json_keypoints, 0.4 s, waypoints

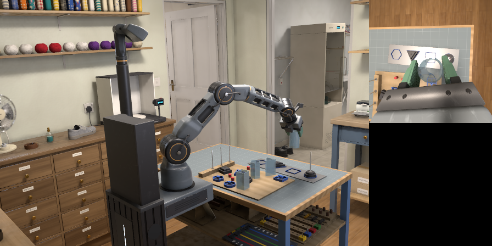R 680 -200 235, 63 12 -77, 19 -98 0, 49. Base. Camera -852 -1131 695, 64 74 -22, 75 -66 -6
{"arm": {"points": [604.1, -214.6, 327.4, 673.0, -166.1, 235.3, 686.2, -233.5, 235.3]}, "base": [0.0, 0.0, 0.000]}

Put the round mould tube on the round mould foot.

{"arm": {"points": [633.1, -269.0, 318.6, 708.2, -233.1, 226.7, 712.5, -295.7, 227.2]}, "base": [-0.1, 0.0, 0.000]}
